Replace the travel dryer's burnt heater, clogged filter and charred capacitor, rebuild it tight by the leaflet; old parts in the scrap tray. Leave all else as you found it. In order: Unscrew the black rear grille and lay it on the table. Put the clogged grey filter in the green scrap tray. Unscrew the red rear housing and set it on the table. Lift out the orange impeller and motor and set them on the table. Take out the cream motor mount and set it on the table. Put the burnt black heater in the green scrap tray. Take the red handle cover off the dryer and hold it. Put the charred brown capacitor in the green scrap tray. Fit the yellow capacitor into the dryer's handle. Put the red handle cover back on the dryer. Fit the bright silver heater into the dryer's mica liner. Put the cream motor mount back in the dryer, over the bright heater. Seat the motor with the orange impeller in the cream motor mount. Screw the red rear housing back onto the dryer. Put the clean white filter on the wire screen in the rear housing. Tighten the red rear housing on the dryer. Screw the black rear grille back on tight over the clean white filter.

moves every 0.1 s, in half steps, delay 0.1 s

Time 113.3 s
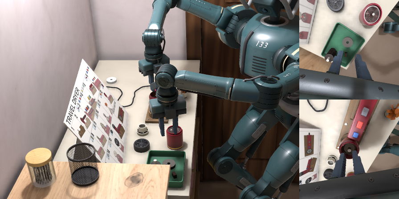C533 R493740642500600500590500544017e511672713 L503738565500600500598500521031e577693548

hold
B500500498
B498496489
B495490474
B493486463
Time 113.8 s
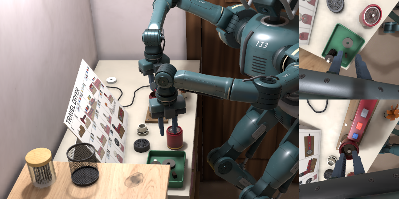C533 R493740643500600500590500543017e511672715 L502738566500600500598500520031e575693549

B493486465
B496492479
hold
hold
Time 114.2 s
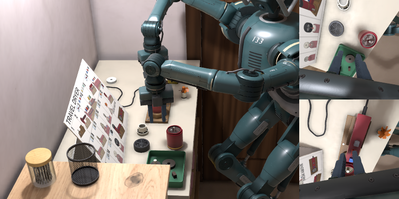C533 R492740661500600499594500534017e517672731 L494738584500600500599500510031e565693560

hold
hold
hold
hold
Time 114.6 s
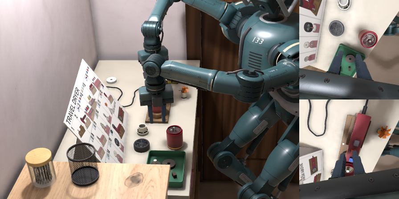C533 R492740660500600500594500535017e517672730 L494738583500600500599500510031e565693559

L493504514500484500500
L484510532500466500500
L473526550502446499500
L466540564502428499500
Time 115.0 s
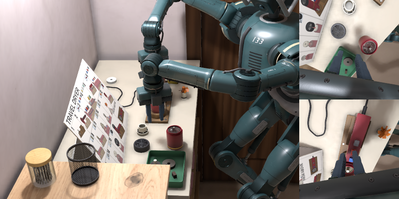C533 R492740660500600500594500535017e517672730 L491740588500600500596500528031e563693561

L462550575500416500500
L459554578500412500514
L460556576502416499500
L463554568502424499500
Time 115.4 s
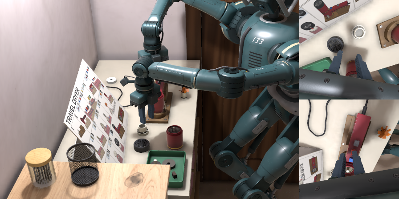C533 R492740661500600500594500535017e517672730 L483751604500600500561500579037e554697572

L473546552500442500500
L482534533500462500500
L492516515501482502500
L498506505
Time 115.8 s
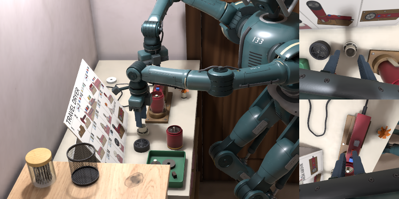C533 R492740661500600500594500535017e517672730 L478760614501600500527500596045e547702584

hold
L499500498500500500500
hold
hold
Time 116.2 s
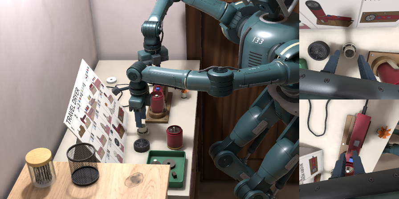C533 R492740660500600500594500535017e517672730 L478760614500600500526500597045e547702584

R518494505500496500500 L503514501
R539488508500492500500 L505530502
R564486514500486500500 L505534502
R584488520500482500500 L500530500500500500477
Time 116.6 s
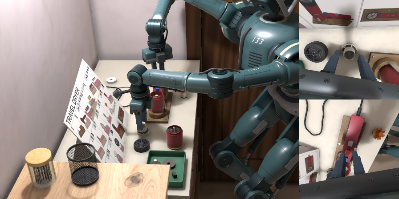C533 R498738662500600500592500539017e518671732 L478764614500600500526500597045e547704584

R597488523500480500500 L500520500
R602490525499478498500
R607492525501476497500
R607494527502476499500
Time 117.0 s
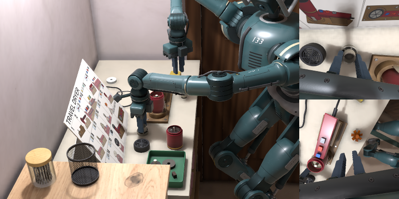C533 R519736667500600499585501553017e522667740 L478768614500600500526500597030e547706584

R606494524502478499500e521476517
R606494524499478498500e522476510 L500496500500500500492
R604498524499478498500e519480507 L500474500
R594500522501480497500e514482498 L501448502
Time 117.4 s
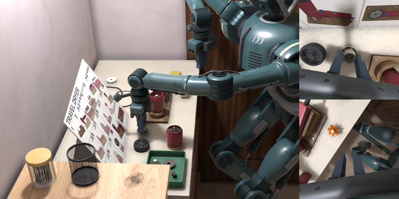C533 R542735673499600500574501567017e527662744 L478767614500600500526500597030e547706584

R574504516501484497500e511484490 L504422505
R549506510501490497500 L508404512
R525504506501494497500 L514400526500498500500
R508502503 L521410541499496498500
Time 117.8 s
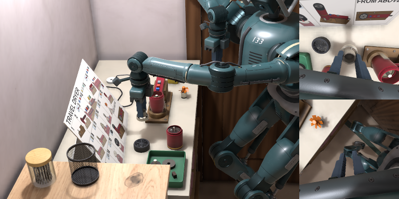C533 R556736677500600500567500574017e529659743 L479749616500600500526500597030e548698584

L528430555499496498500
L535452565500496500500
L539478574500494500500
L542500575501494497500
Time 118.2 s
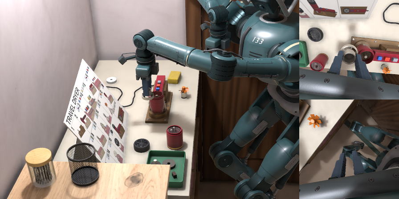C533 R557736677500600500567500575017e529659743 L486735629500600500522500597030e548689587

R499500498 L533514562502496499500
L522520543e496496511
L512514521500498500500e498500505
Le499500503
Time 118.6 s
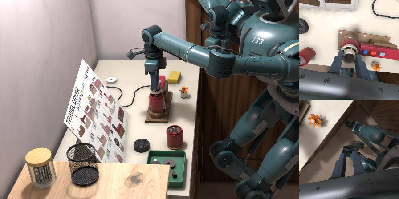C533 R557736677500600500567499575017e529659743 L492738641500600500520500598030e548688590

L500502500
hold
hold
hold
L501516497
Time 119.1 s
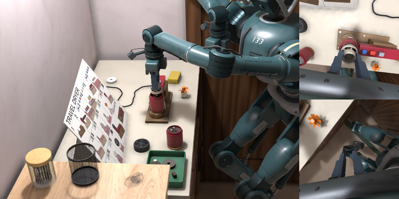C533 R557736677500600500567500575017e529659743 L492738641500600500519500598030e548688590

L501530497
R500500500 L502536499
L500532500
L500520500
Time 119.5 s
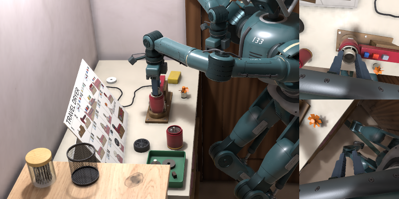C533 R557736677500600500567500575017e529659743 L493744641500600500519500598030e547690589

hold
L500502500
hold
R497500499 L500502500502500499515
R484502499
R466508498 L500500500500500500500
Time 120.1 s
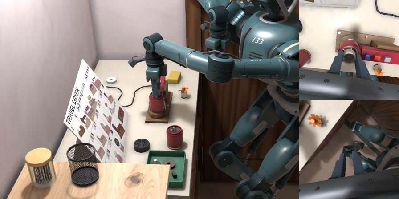C533 R556736677500600500567500575017e529659743 L493746641500600500519500598032e547692588

R445520499
R427532499 L500494500
R414542496 L500478500
R410548496499500503510 L500460500
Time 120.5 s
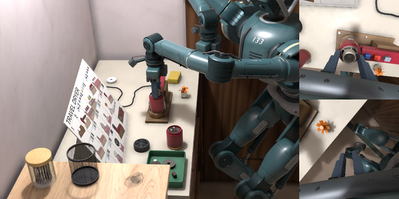C533 R545740676501600500567499575017e526665745 L493745641500600500519500598045e547691588

R412548495 L502458495500492500500
R421546497 L504466485500480500529
R441540497 L509478467499458498500
R462530498 L515490456501438497500
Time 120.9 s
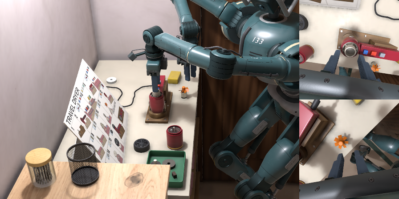C533 R528749675500600500567500575027e520674746 L493738640500600500515500599045e548687588

R481518498e497502493 L520500442502420499500
L522508433500408500500
L524514429499402498500
L523516432501402497500
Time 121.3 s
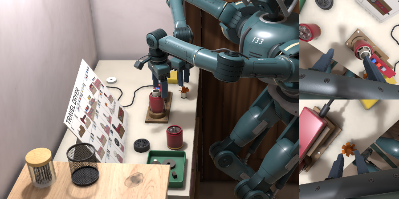C533 R521755674500600500567500575027e519675745 L497737627500600500456500590074e554685577

L523520430501400497500
L523522430501404497500
L523524430499404498500e541494455
R500500500502500499500 L523524430499404498500
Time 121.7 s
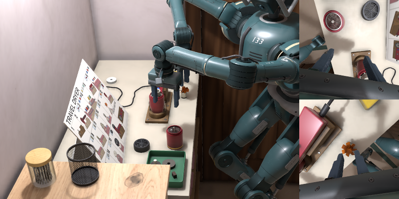C533 R521755674500600499567501575027e519675745 L502741612500600500407500535074e562685565

L522526434502406499500
L519526441502414499500
L514524454499434498500
L510520469499456498500
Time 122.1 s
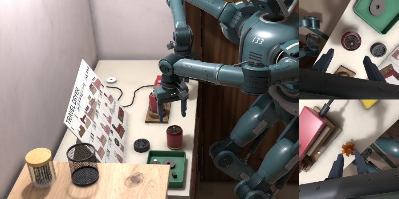C533 R521755674500600500567500575027e519675745 L506746599500600501404500474074e571686556

L505512482500476500500
L501506493500492500500
hold
L501500502
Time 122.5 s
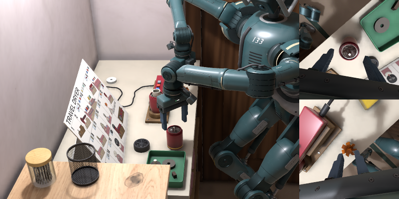C533 R521755674500600500567500575027e519675745 L508750593500600500415500447074e573686554

R500502500 L501502502
R498512501 L498516501
R499524503498500501500 L498532501
R499528503 L498542501
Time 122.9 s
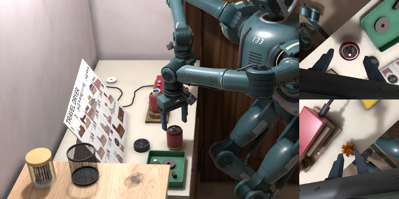C533 R521756675500600500567500575027e519676745 L508751593500600500415500447074e573687554

R500526500500500500480 L500546500
R502516499 L500542500
L500536500
R500500500 L500520500
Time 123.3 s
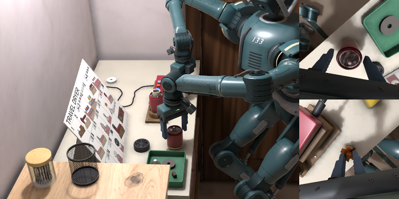C533 R521761675500600500567500575014e517678744 L508761593500600500415500447074e571691554

L500506500
hold
L500500500500500500474
hold
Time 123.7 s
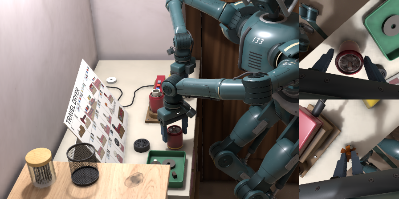C533 R521761675500600500567500574013e517678744 L508763593500600500415500447074e571692554

hold
hold
hold
hold
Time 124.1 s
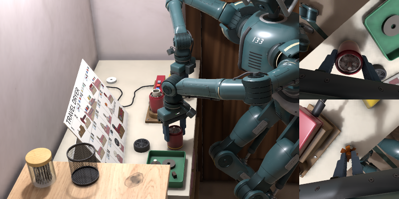C533 R521761675500600500567500574013e517678744 L508763593500600500415500447057e571692554

R500496500
R500476500
R499452498
R495428494
R488412488
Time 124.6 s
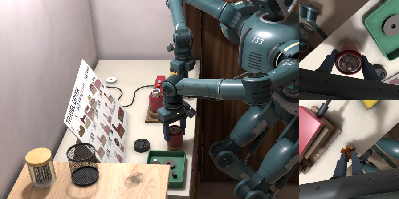C533 R521755675500600500567500574013e519676745 L508763593500600500415500447057e571692554

R478408477
R470412463
R459426449
R446438437
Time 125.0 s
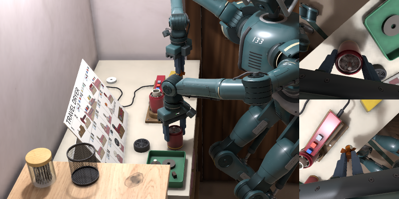C533 R517736670500600500567500575013e521670743 L508763593500600500415500447057e571692554

R438456428e491488425
R436474424e491496418
R436490424
R441504430
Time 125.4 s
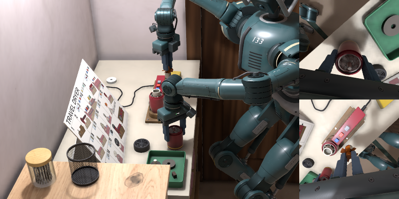C533 R504725654501600500567499575013e520667727 L508763593500600500415500447057e571692554

R453512447
R468516464
R483510483
R496504495
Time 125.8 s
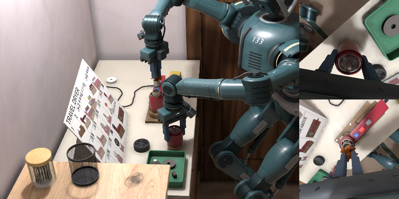C533 R494727643501600500567499575013e518671713 L508763593500600500415500447057e571692554

hold
R500500500
R500502500
R500516500
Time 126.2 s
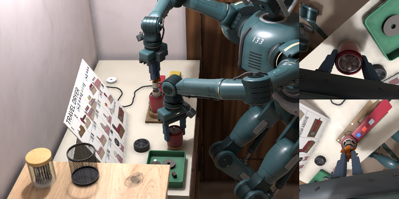C533 R493728642500600500567500575013e518672712 L508763593500600500415500447057e571692554

R500530500
R500536500
R500532500
R500520500
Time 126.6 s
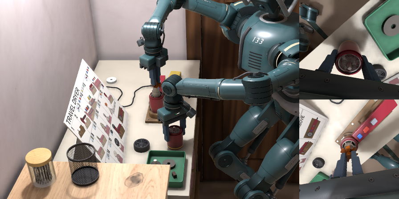C533 R493734641500600500567500575013e516674712 L508763593500600500415500447057e571692554

hold
hold
R500502500500500500514 L500480500
L499456503
R500500500 L497438508500502500500
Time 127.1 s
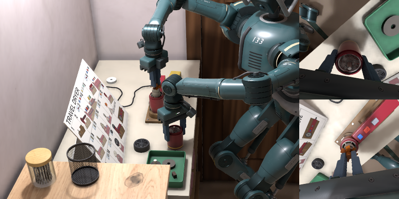C533 R493735641500600500567500575013e516674712 L508762593500600500415500447057e571692554

R500494500 L495428513500504500500e501464513
R500476500 L494420520500508500500e496460520
R499462503500500500533 L491418528499512498500
R492466512500502500500 L487420539500516500500
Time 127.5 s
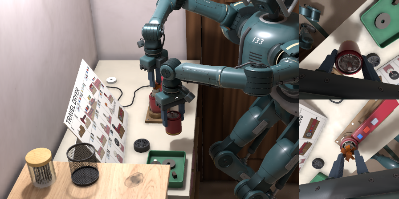C533 R493733641500600500567500575027e516674712 L507746596500600500413500450057e571685556

R481480526500506500500 L483424550500518500500
R464498550500512500500 L481430559500522500500
R449514570500516500500 L478440567500524500500
R438528586500518500500 L475448575498528501500
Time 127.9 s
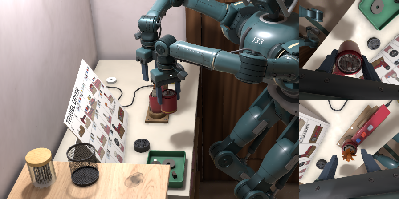C533 R490728645500600500569500572058e517673717 L504731605500600500408500460057e567678564

R437536591500518500500 L475456578498530501500
R437540591500520500500e495518555 L473464579500530500500
R437540591500520500500 L473470579501528502500
R437542591500520500500 L475478575501528502500
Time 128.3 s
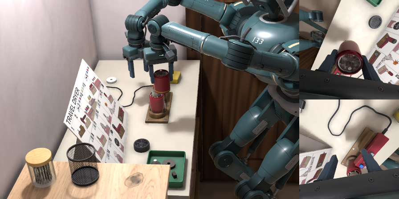C533 R475736667500600499580500560060e515677730 L498719623501600500401501484057e558674579

R437544591500520500500 L478486567500526500500
R437546591503520501500 L482494557500520500500
R438546589501520502500 L486502542501514502500
R438548586501518502500 L492502521501508502500
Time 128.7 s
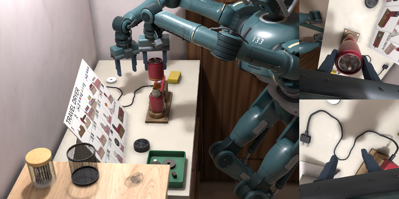C533 R462744684500600499587500549060e514683739 L494716637501600500400501502057e552674594

R439550588500518500500
R440548585500518500500
R443548582501518502500
R456540562501514502500
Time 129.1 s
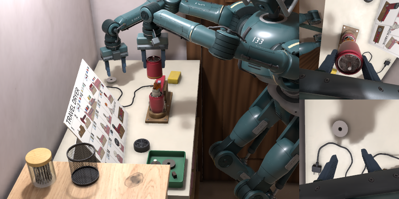C533 R447756706500600499594500534060e512692743 L492716641500600500400500507057e551674596

R471530542501508502500
R485516520501504502500
hold
hold
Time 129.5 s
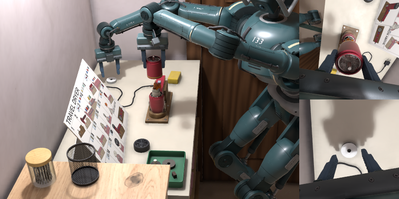C533 R440763717500600500596501527060e510698741 L492716641500600500400500507057e551674596

hold
hold
hold
R499500498
hold
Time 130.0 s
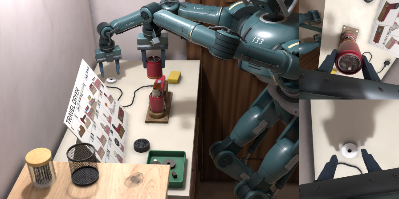C533 R440763716499600500596501527060e510698741 L492716641500600500400500507057e551674596

R499500498
hold
hold
R502514499499500498500 L501514497
R503528501 L503528497
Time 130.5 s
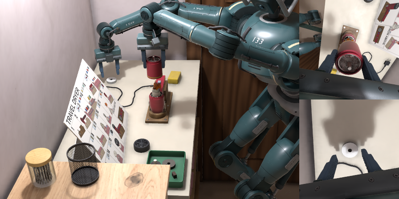C533 R440763716499600500596501527060e510698741 L492716641500600500400500507057e551674596

R501534502 L501534497
R500530500500500500478 L500534500
R500518500 L503534501
L500534500
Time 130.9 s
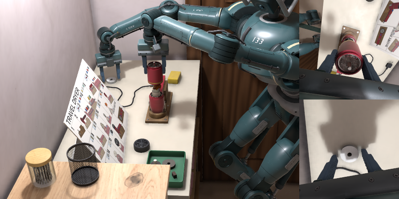C533 R440769716500600499596500527060e510702740 L493722641500600500400500507057e551677593

L500534500
R500500500 L500534500
L500534500
L500534500
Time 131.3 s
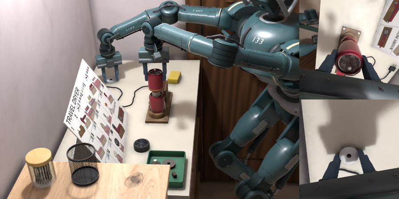C533 R440770716500600499596500527044e510702740 L493731641500600500400500507057e550680592

L500532500
L500528500500508500500
L500516500500548500500
L502506499498590501500
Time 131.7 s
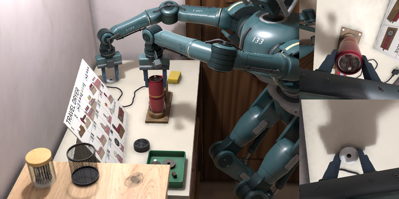C533 R440770716500600499596500527044e510702740 L493738641500600500400500509057e549683590

L502502499499610503500
L502502499499616503500
L502502499499616503500
L503502497500616504500
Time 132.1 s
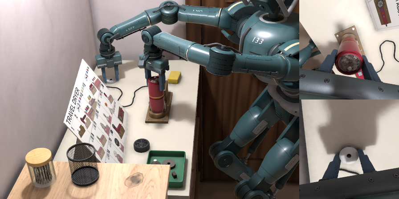C533 R440770716500600499596500527044e510702740 L492738641501600500434501575057e548686590

L503502497500616504500
L503502497502616504500e500506491
L503502497502614504500
L503502497502614504500
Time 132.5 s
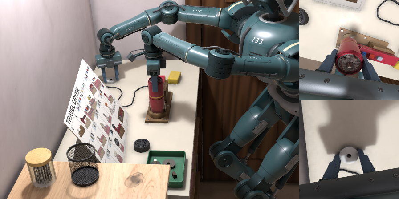C533 R440770716500600499596500527044e510702740 L492738641501600499504501600057e547688590

L503502497501616502500
L503502497501614502500
L503502497501616502500
L503502497501614502500
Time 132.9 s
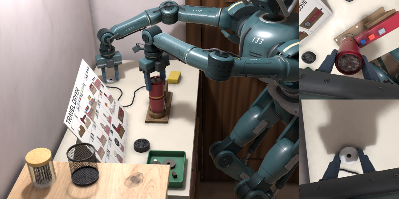C533 R440770716500600499596500527044e510702740 L492738641500600500585500553057e547691590

L502502495501616502500
L502502495501614502500
L500502496501616502500
L500502496502616504500
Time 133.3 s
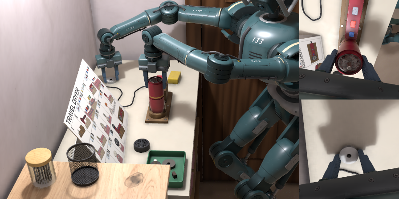C533 R440770716500600499596500527044e510702740 L493738641501600500595499470057e546693590

L500502496502614504500
L500502496502614504500
L500502496502616504500
L500502496502614504500
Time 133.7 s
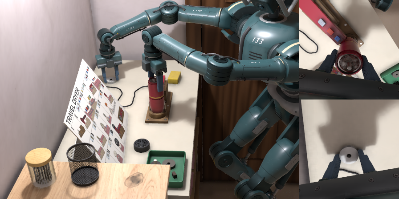C533 R440770716500600499596500527044e510702740 L493739641501600499538499408057e546695590

L499502498502616504500
L499502498502606504500
L499502498503568503500
hold
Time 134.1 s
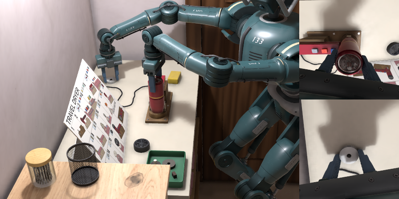C533 R440770716500600499596500527044e510702740 L493739641501600499457499410057e546696590

L501502497503504501500
hold
L500500500500500500500
hold
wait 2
